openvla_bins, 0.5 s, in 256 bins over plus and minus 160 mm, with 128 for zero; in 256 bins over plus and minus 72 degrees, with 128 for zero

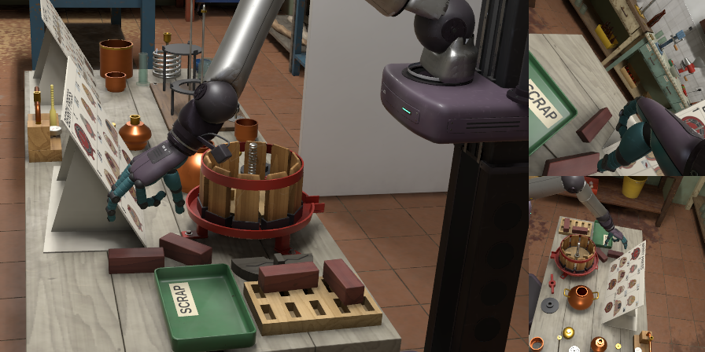R -203 66 1586, -11 81 58, -90 17 -41, 67, tips 16 -6 125, 20 32 78, 4 118 123, -13 114 119, -30 108 100. Base. Camera 799, 6 -92 -39

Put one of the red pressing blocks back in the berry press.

120 150 131 129 140 133 177 128 128 128 128 128 128 128 128 128 128 128 128 128 128 128 128 128 128
